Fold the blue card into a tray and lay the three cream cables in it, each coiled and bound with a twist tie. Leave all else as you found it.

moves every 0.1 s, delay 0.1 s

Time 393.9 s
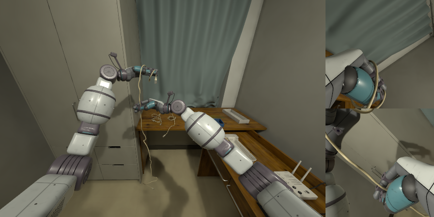C522 R461562398408519467466500594000t520571642i531562649m505565649e592603316 L487514421599507492492500400000t520450653i530437655m506438654e413595322 E500523

hold
hold
hold
hold
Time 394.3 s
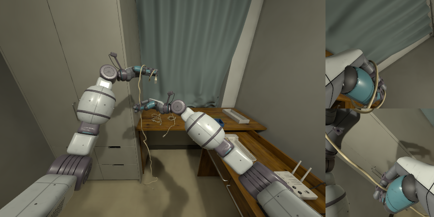C522 R461562398408519467466500594000t520571642i531562649m505565649e592603316 L487514421599507492492500400000t520450653i530437655m506438654e413595322 E500523

hold
hold
hold
hold
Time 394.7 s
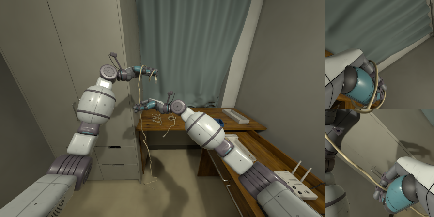C522 R461562398408519467466500594000t520571642i531562649m505565649e592603316 L487514421599507492492500400000t520450653i530437655m506438654e413595322 E500523

hold
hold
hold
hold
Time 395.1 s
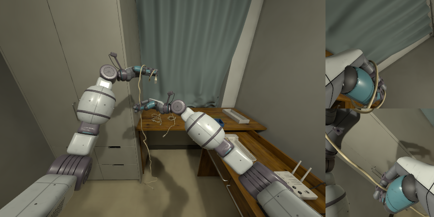C522 R461562398408519467466500594000t520571642i531562649m505565649e592603316 L487514421599507492492500400000t520450653i530437655m506438654e413595322 E500523

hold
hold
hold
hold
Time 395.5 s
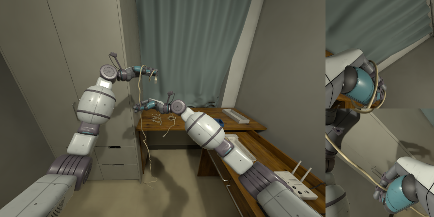C522 R461562398408519467466500594000t520571642i531562649m505565649e592603316 L487514421599507492492500400000t520450653i530437655m506438654e413595322 E500523

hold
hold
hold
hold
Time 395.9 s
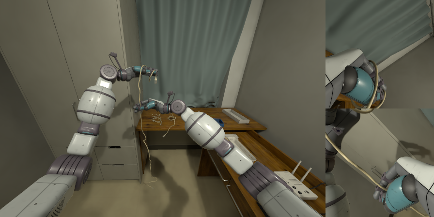C522 R461562398408519467466500594000t520571642i531562649m505565649e592603316 L487514421599507492492500400000t520450653i530437655m506438654e413595322 E500523

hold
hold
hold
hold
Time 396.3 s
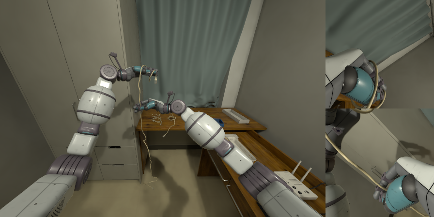C522 R461562398408519467466500594000t520571642i531562649m505565649e592603316 L487514421599507492492500400000t520450653i530437655m506438654e413595322 E500523

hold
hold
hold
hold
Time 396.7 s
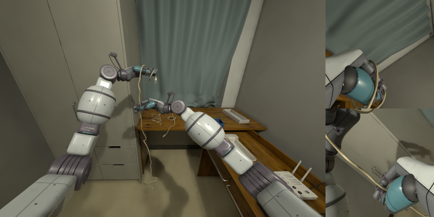C522 R461562398408519467466500594000t520571642i531562649m505565649e592603316 L487514421599507492492500400000t520450653i530437655m506438654e413595322 E500523

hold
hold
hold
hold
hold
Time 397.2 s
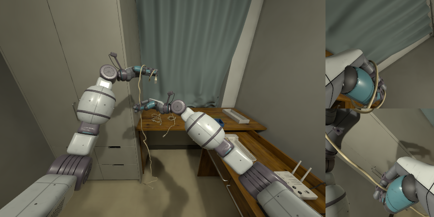C522 R461562398408519467466500594000t520571642i531562649m505565649e592603316 L487514421599507492492500400000t520450653i530437655m506438654e413595322 E500523

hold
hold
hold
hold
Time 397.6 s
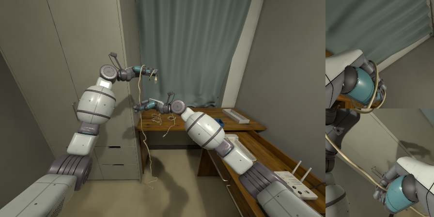C522 R461562398408519467466500594000t520571642i531562649m505565649e592603316 L487514421599507492492500400000t520450653i530437655m506438654e413595322 E500523

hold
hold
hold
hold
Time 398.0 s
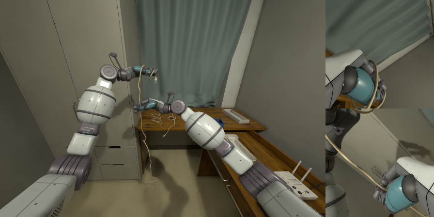C522 R461562398408519467466500594000t520571642i531562649m505565649e592603316 L487514421599507492492500400000t520450653i530437655m506438654e413595322 E500523

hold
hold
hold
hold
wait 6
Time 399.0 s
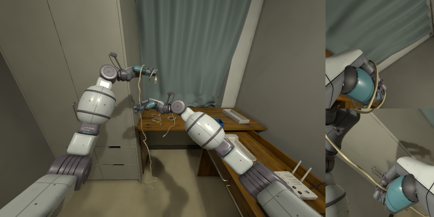C522 R461562398408519467466500594000t520571642i531562649m505565649e592603316 L487514421599507492492500400000t520450653i530437655m506438654e413595322 E500523

Rt501470512i499513505m500510505
Rt501466512i500516505m500514505
Rt501463511i500520505m500515504
Rt501460511i500523505m500517504
Ri500525505m500523505
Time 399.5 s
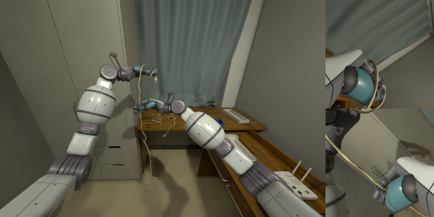C522 R461562398408519467466500594000t520571642i531562650m505565650e592603316 L487514421599507492492500400000t520450653i530437655m506438654e413595322 E500523

Ri500526505
Rt501462512i500525506
Rt501462512
Rt502481503i498510502m501506501
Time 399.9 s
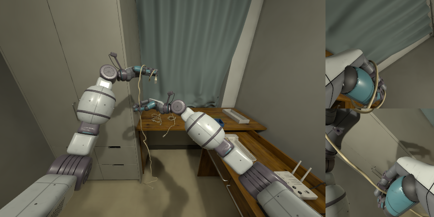C522 R461562398408519467466500594017t519545651i531580653m505585654e592603316 L487514421599507492492500400000t520450653i530437655m506438654e413595322 E500523

Ri499505500m501503500
Ri499503500
hold
hold
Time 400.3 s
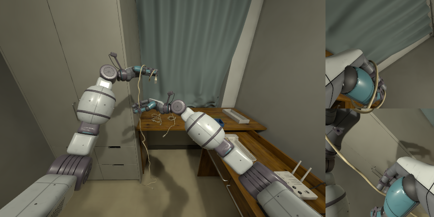C522 R461562398408519467466500594043t521526653i530590655m506590655e592603316 L487514421599507492492500400000t520450653i530437655m506438654e413595322 E500523

hold
hold
hold
hold
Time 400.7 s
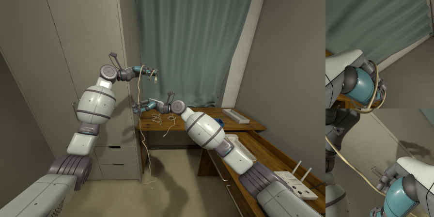C522 R461562398408519467466500594044t521526653i530590655m506590654e592603316 L487514421599507492492500400000t520450653i530437655m506438654e413595322 E500523

hold
hold
hold
hold
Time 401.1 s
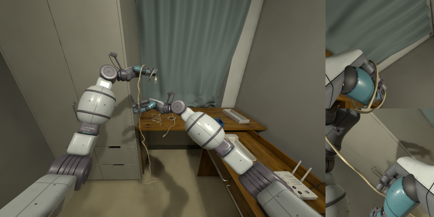C522 R461562398408519467466500594044t521526653i530590655m506590654e592603316 L487514421599507492492500400000t520450653i530437655m506438654e413595322 E500523

hold
hold
hold
hold
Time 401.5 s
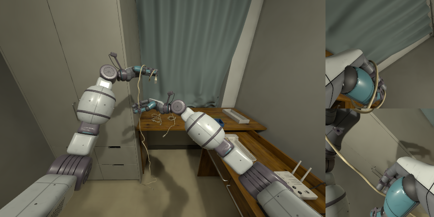C522 R461562398408519467466500594044t521526653i530590655m506590654e592603316 L487514421599507492492500400000t520450653i530437655m506438654e413595322 E500523

Rt500503500i500498500m500499500
R499500500t500506500i500495500m500496500
Rt500507500i500494500m500495500
R498500499t500506500i500494500m500495500
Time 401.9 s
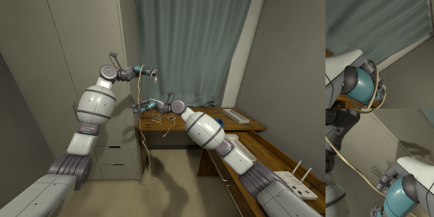C522 R461562398408519467466500594040t521528654i530588655m506589654e592603316 L487514421599507492492500400000t520450653i530437655m506438654e413595322 E500523

Rt500505500i500494500m500495500
R498501499t500504500i500494500m500495500
Rt500504500i500494500m500495500
R498500499t500505500i500494500m500495500
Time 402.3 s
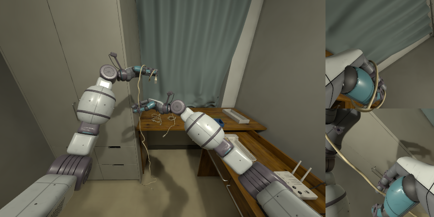C522 R460562398408519467466500594028t521534654i530582655m506583654e591603316 L487514421599507492492500400000t520450653i530437655m506438654e413595322 E500523

Rt500505500i500494500m500495500
R498500499t500505500i500494500m500495500
Rt500505500i500494500m500495500
R498501499t500505500i500494500m500495500
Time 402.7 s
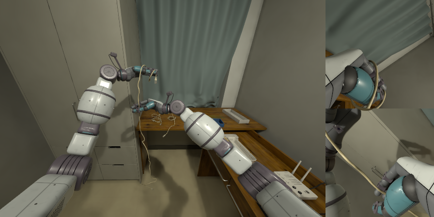C522 R459563398408519467466500594014t522540654i530574655m506576655e591603316 L487514421599507492492500400000t520450653i530437655m506438654e413595322 E500523

Rt500505500i500493500m500495500
R498500500t500505500m500495500
R499500500t500505500m500495500
Rt499505500i500498499m500495500
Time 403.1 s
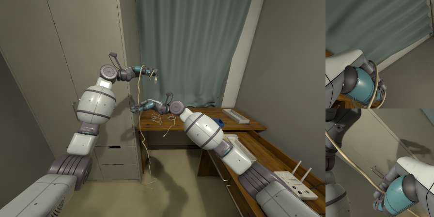C522 R459563397408519467466500594002t522546654i530566655m506570655e591603316 L487514421599507492492500400000t520450653i530437655m506438654e413595322 E500523

Rt500502499i500498499m500499500
Rt500507498i500495498m500498499
Rt501510497i499493498m500497499
R502502504t500504499i500497499m500499500 L499498497
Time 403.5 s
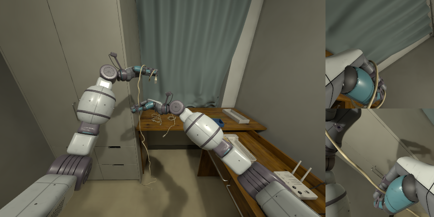C522 R459563397408519467466500594000t522550653i530565655m506567654e591603316 L487514421599507492492500400000t520450653i530437655m506438654e413595322 E500523

R510516522499502503500 L496485482500500499500
R519530543498504506500i500497499m500501500 L492472465500500498500
R522536555497506507500t501505498i499493498m500500499 L490468455
R520529558498509506500t501509497i499490497m500498499e479508502 L490472452500501499500
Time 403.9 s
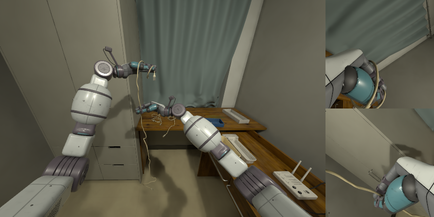C522 R464571409406513470469500595000t521551653i530565655m506565654e588607315 L485506411600505492492500400000t520450653i530437655m506438654e410595321 E500523

R515520561499512503500t502512496i499488496m500497499e480497508 L490480447500501499500
R512509564500515501500m500498499e479487513 L491491444
R508494562500515498500e481474519 L493506446
R505476557501514495500 L494519450500501501500
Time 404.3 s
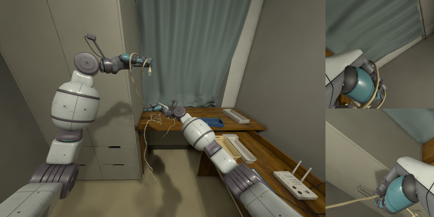C522 R470578435402509485485500599000t520551653i530563655m506564653e578607318 L482500390600504492492500400000t520450653i530437655m506438654e402598317 E500523

R503459549501511490500 L496536457500501503500
R502449540501508485500 L497546464500501505500
R502440530501506479500 L498550474500501507500
R502441521501504474500 L498551482500501508500
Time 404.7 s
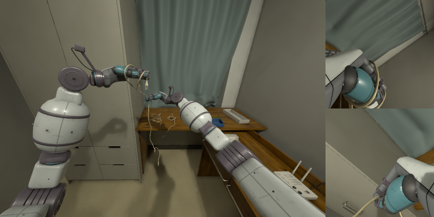C522 R471564453402521497496500600000t520551653i530563655m506564653e572587329 L480512374599507493493500400000t520450653i530437655m506438654e394611305 E500523

R504442513501502471500e487411515 L497550489501501509500e488522473
R505444506500501469500 L495550495501501510500
R507443498500501469500 L493549503500501510500
R509444490500501469500 L490549509500501510500
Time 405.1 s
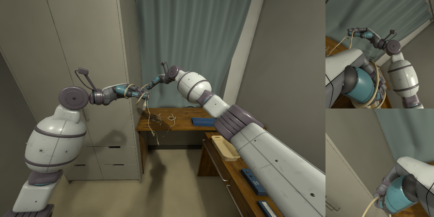C522 R473542459417556499499500600000t520551653i530563655m506564653e565551335 L479534369598519492492501400000t520450653i530437655m506438654e388621294 E500523

R512446479501500468500 L487548518501500510500
R515447469501500469500 L486546528501500510500
R516452457500500472500e505448488 L486542538501500509500
R516459448500500476500e520459488 L487537546500499508500
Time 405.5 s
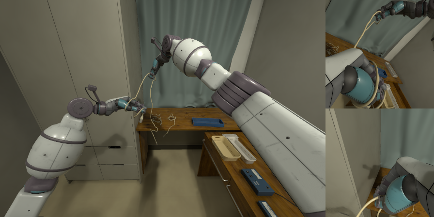C522 R480520452449586500500499600000t520551653i530563655m506564653e558523333 L474555376594532491491500400000t520450653i530437655m506438654e384624287 E500523

R512468440499499482500e532474488 L492529553500499506500
R506478436499499489500e538485490 L496520558
R499492433e542497492 L502508561500499502500
R493503431e541506493 L507497562
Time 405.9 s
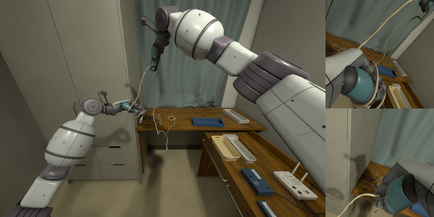C522 R485505424474596502501498600000t520551653i530563655m506564653e570511328 L469569400591540491490499400000t520450653i530437655m506438654e387621293 E500523

R486515433498496506500e540519496 L514484558501499499500
R480527439497492512500e537535500 L519477552500499496500
R478538451496488519500e537552502 L522468543500498494500
R477542462495485523500 L523462534500498493500
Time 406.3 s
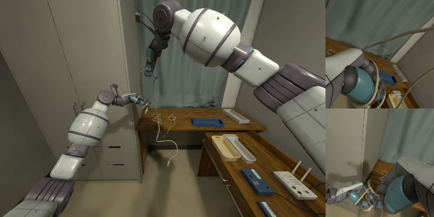C522 R479513399464593500495498600000t520551653i530563655m506564653e588518327 L475562423592537490490499401000t520450653i530437655m506438654e399611309 E500523

R479546473493484526500 L521459524500499493500
R480546482492484527500 L519456515499499492500
R484549492492486528500 L515455505499499491500
R487551500491489529500e511585490 L512454497500499491500
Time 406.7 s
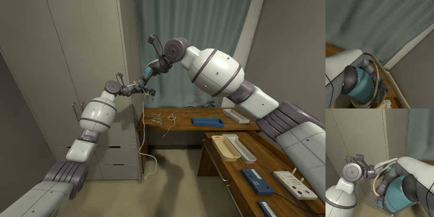C522 R469530388436575483474500597000t520552653i530563655m506564653e598545327 L483545432596527491490499400000t520450653i530437655m506438654e410600319 E500523

R492555510490493530500e506586486 L507452489500499491500
R495556518490496531500e499587482 L504450483499499490500
R500559524489498531500e491588478 L500450477499500490500
R502555526489500529500 L497452476499501491500
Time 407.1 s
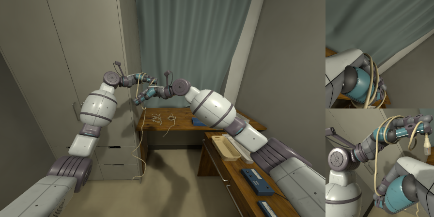C522 R465548392417546470466500594000t520552653i530563655m506564653e601579322 L486527428598516492492500400000t520450653i530437655m506438654e413596322 E500523

R502536517493501519500 L496468484500501494500
R501515506497501509500 L498489494
hold
L500500499
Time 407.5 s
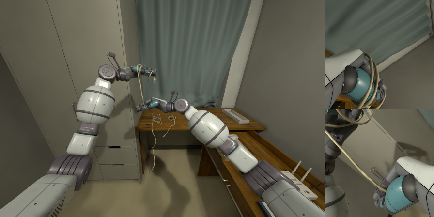C522 R465561399408520466466500594000t520552653i530563655m506564653e596600316 L486514421599507491491500400000t520450653i530437655m506438654e413595322 E500523

R501502500
hold
hold
hold
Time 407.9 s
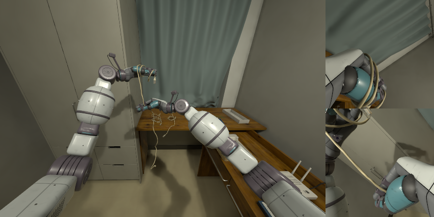C522 R465562399408519467466500594000t520552653i530563655m506564653e596601316 L486514421599506491491501400000t520450653i530437655m506438654e413595322 E500523

hold
hold
hold
L500499500499500501500
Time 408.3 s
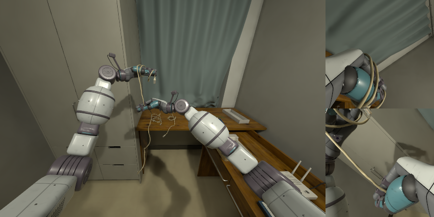C522 R466562399408519467466500594000t520552653i530563655m506564653e596601316 L486514421599506491491501400000t520450653i530437655m506438654e413595322 E500523

hold
R502506506500500501500 L498495494
R507522526499503504500 L493481477500500499500
R512536545498505506500 L489468460
